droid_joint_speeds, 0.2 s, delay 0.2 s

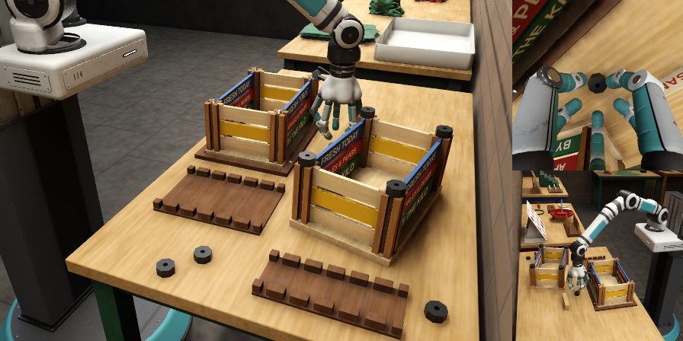R joints -25 60 69 0 51 28, 665 286 59, 1 0 -100, 100 -4 1, 50, tips 0 -35 147, 30 -10 147, 19 26 147, -19 26 147, -30 -10 147. Torso joints 723. Base. Camera 866 -762 558, -32 80 -51, 93 38 0

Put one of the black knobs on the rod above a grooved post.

[0.00, 0.02, -0.01, 0.00, 0.00, 0.00, 0.71, 0.000, 0.013, -0.001, 0.000, 0.000, 0.000, 0.000, 0.000, 0.000, 0.000, 0.000, 0.000, 0.000, 0.000, 0.000, 0.000, 0.000, 0.000, 0.00]
